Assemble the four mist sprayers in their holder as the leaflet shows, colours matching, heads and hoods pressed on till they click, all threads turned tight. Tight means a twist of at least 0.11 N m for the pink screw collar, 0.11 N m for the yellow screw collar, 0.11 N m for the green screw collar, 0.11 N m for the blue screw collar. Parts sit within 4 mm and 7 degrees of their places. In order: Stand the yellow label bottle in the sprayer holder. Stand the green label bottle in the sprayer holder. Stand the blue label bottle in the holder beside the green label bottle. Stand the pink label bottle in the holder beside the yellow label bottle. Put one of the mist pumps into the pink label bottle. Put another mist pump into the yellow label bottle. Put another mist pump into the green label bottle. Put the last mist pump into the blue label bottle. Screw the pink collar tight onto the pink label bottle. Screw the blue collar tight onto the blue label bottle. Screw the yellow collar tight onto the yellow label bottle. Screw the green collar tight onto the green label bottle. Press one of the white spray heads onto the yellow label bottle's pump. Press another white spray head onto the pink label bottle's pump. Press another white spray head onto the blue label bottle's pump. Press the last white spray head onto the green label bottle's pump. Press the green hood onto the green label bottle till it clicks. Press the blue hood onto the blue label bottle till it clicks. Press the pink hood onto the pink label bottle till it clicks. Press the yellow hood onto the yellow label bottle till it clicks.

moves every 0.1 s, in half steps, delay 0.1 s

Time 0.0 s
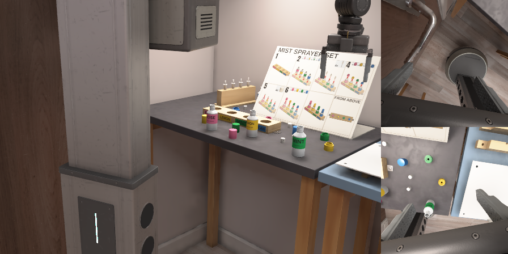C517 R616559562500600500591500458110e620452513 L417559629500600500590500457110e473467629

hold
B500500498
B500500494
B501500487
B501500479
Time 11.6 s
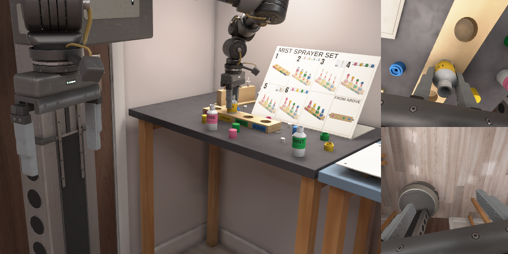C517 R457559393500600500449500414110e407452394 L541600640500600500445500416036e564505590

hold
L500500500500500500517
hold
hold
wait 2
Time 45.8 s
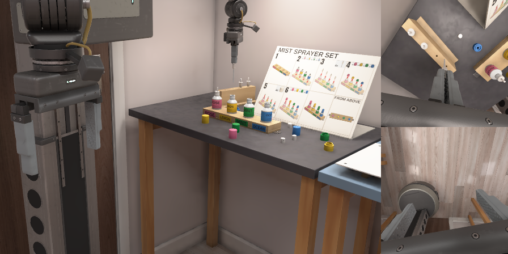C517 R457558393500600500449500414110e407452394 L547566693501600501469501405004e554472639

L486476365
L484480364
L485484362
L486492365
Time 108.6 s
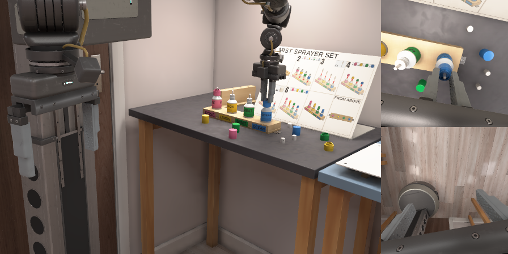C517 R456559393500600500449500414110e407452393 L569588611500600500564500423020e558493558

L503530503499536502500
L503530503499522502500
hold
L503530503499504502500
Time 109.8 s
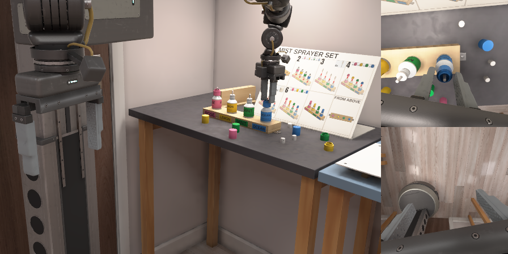C517 R457559393500600500449500414110e407452394 L570588611500600500545500411035e559492558

L498482499
L503468497
L513460488500488500500
L526466469500472500509
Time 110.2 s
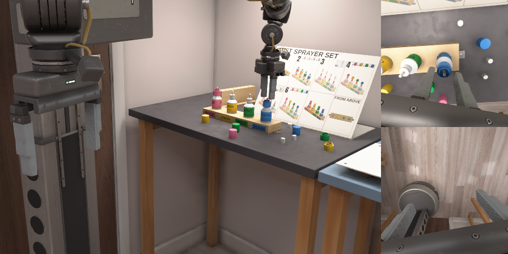C517 R457559393500600500449500414110e407452394 L570584611500600500545500411035e559490558

L546486439500446500500
L565508414502422501500e479480459
L577530400502402501500e481488463
L581540398500392500500e488492477
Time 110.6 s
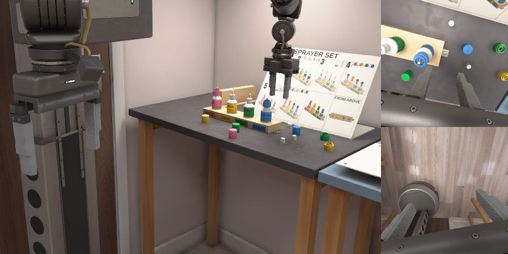C517 R456559393500600500449500414110e407452393 L579582598500600500576500435044e556485551

L578548401500386500500e496500492
L577546403500386500500
L575550401501386498500
L575556401500388497500
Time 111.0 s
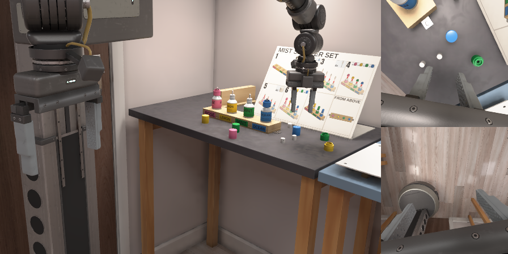C517 R457558393500600500449500414110e407452393 L594590579499600500600501503044e555484549

L573556407500402497500e509546526
L565554419498420499500e510568532
L546546442498446499500e505570525
L528538466498468499500e502558523
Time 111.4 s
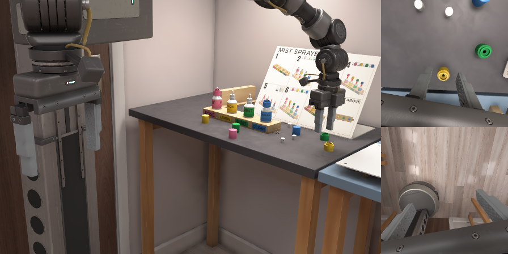C517 R457559393500600500449500414110e407452394 L607601562499600500580500560044e557492554

L512522486
hold
hold
hold
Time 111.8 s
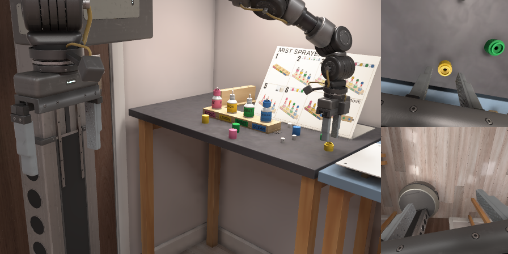C517 R457559393500600500449500414110e407452394 L610604559500600500575500567044e557500557

L502518501
L502534501e497542516
L500544503e493554520
L500540503500500500460e495550522
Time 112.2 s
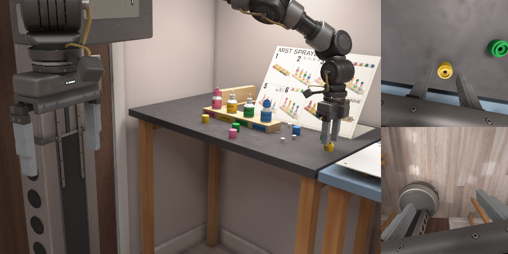C517 R456559393500600500449500414110e407452394 L610608559500600500575500566044e557503558

L499526502500500500460
L498512499500500500460
L498500499500500500465
L500500500
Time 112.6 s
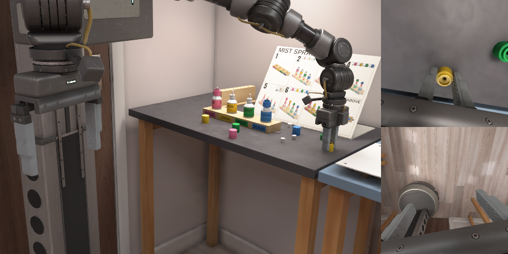C517 R457559393500600500449500414110e407452393 L610613559500600500575500566027e557509561

hold
L500498500
L500486500500496500500
L499468502500488500500e497476476
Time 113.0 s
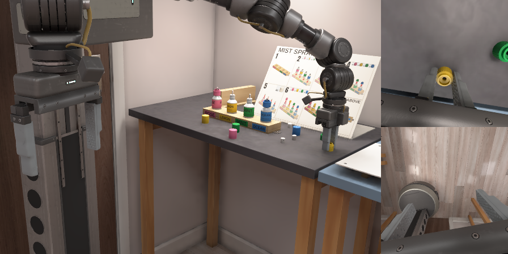C517 R457559393500600500449500414110e407452393 L610612559500600500575500567027e557510562

L491440511500466500500e491448455
L481418523500444500500e490420444
L461408543502418501500
L444416563502400501500
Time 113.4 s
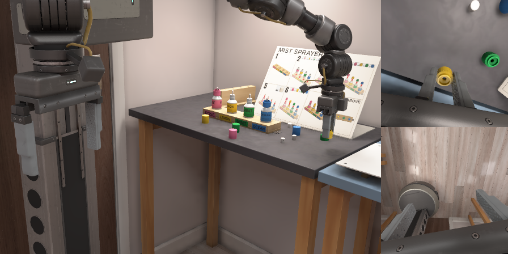C517 R457559393500600500449500414110e407452394 L608601561501600499555500583027e556500554

L433430577502390501500
L433446580500388503500
L433460580500388503500
L433468580500388503500
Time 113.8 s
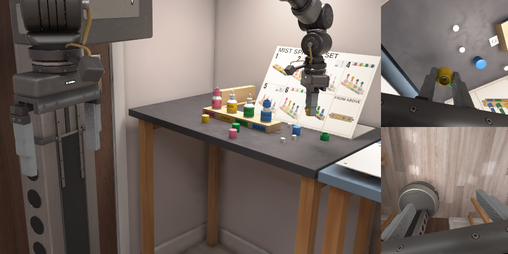C517 R456559393500600500449500414110e407452393 L596588575501600500487500599027e554483548

L433474580500386503500
L434476575500388503500e513450537
L437482575500388503500e515454544
L437484575502390501500e516460550
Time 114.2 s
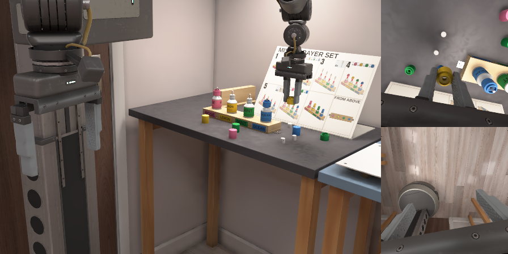C517 R457559393500600500449500414110e407452393 L583582590500600500423500563027e556473552

L436486576502390501500
L436486576500388500500
L436486576500388500500
L434488578499390502500
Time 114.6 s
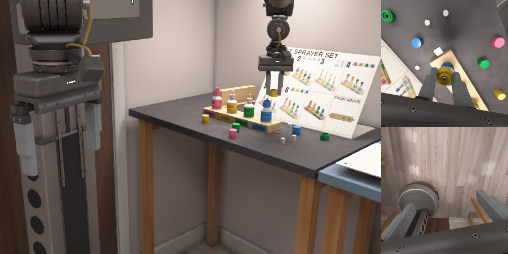C517 R457559393500600500449500414110e407452394 L571580605501600500400501495027e559466562

L433488582499390502500
L428490586499388502500
L424492590502388501500
L421496593502390501500e510494613
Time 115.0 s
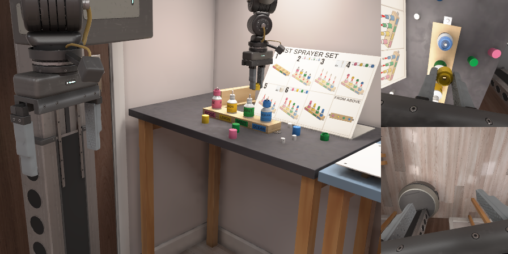C517 R457559393500600500449500414110e407452394 L558578620500600500430500429027e562462577

L421506593502400501500
L429514584500416500500
L448522561500444500500
L472526536500468500500
